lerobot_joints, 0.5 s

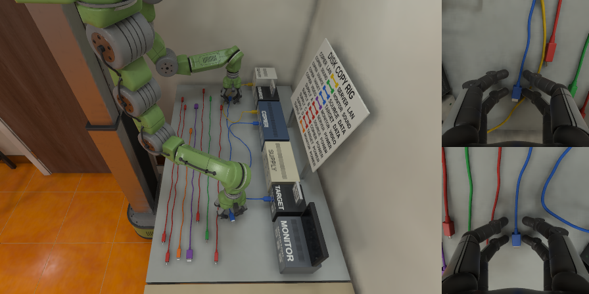R joints 33 0 0 101 136 128 88, 365 -378 815, -1 2 -100, 97 23 0, 22, tips 19 -19 146, 18 19 146, -18 19 146, -18 -20 147. L joints 12 -22 35 83 141 119 128, 393 258 815, 0 -2 -100, -100 0 0, 22, tips 18 19 147, 18 -19 146, -18 -19 146, -18 20 147. Torso joints 795. Base. Camera 305 -776 1677, 3 63 -77, 100 -1 2
{"right_j1.pos": 33.1, "right_j2.pos": 0.1, "right_j3.pos": -0.4, "right_j4.pos": 101.2, "right_j5.pos": 135.5, "right_j6.pos": 127.5, "right_j7.pos": 88.4, "right_grip.pos": 18, "right_thumb_x.pos": 18.6, "right_thumb_y.pos": -18.8, "right_thumb_z.pos": 146.4, "right_index_x.pos": 18.4, "right_index_y.pos": 19.4, "right_index_z.pos": 146.4, "right_middle_x.pos": -18.4, "right_middle_y.pos": 19.2, "right_middle_z.pos": 146.5, "right_ring_x.pos": -18.4, "right_ring_y.pos": -19.8, "right_ring_z.pos": 146.7, "left_j1.pos": 12.1, "left_j2.pos": -21.8, "left_j3.pos": 35.2, "left_j4.pos": 82.7, "left_j5.pos": 141.2, "left_j6.pos": 118.7, "left_j7.pos": 127.8, "left_grip.pos": 18, "left_thumb_x.pos": 18.4, "left_thumb_y.pos": 18.8, "left_thumb_z.pos": 146.8, "left_index_x.pos": 18.4, "left_index_y.pos": -19.3, "left_index_z.pos": 146.3, "left_middle_x.pos": -18.4, "left_middle_y.pos": -19.2, "left_middle_z.pos": 146.4, "left_ring_x.pos": -18.4, "left_ring_y.pos": 19.8, "left_ring_z.pos": 146.5, "t1.pos": 795.3, "forward.pos": 0.0, "left.pos": 0.0, "turn_left.pos": 0.0}

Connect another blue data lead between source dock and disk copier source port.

{"right_j1.pos": 33.0, "right_j2.pos": 0.3, "right_j3.pos": -0.6, "right_j4.pos": 100.9, "right_j5.pos": 135.9, "right_j6.pos": 127.1, "right_j7.pos": 88.6, "right_grip.pos": 6, "right_thumb_x.pos": 18.6, "right_thumb_y.pos": -11.0, "right_thumb_z.pos": 146.3, "right_index_x.pos": 18.4, "right_index_y.pos": 10.4, "right_index_z.pos": 146.4, "right_middle_x.pos": -18.4, "right_middle_y.pos": 10.2, "right_middle_z.pos": 146.6, "right_ring_x.pos": -18.4, "right_ring_y.pos": -11.6, "right_ring_z.pos": 146.8, "left_j1.pos": 12.1, "left_j2.pos": -21.7, "left_j3.pos": 35.1, "left_j4.pos": 82.7, "left_j5.pos": 141.3, "left_j6.pos": 118.6, "left_j7.pos": 127.9, "left_grip.pos": 5, "left_thumb_x.pos": 18.3, "left_thumb_y.pos": 9.3, "left_thumb_z.pos": 146.8, "left_index_x.pos": 18.4, "left_index_y.pos": -11.9, "left_index_z.pos": 146.3, "left_middle_x.pos": -18.4, "left_middle_y.pos": -15.0, "left_middle_z.pos": 146.7, "left_ring_x.pos": -18.4, "left_ring_y.pos": 11.1, "left_ring_z.pos": 146.5, "t1.pos": 795.1, "forward.pos": 0.1, "left.pos": 0.0, "turn_left.pos": 0.0}
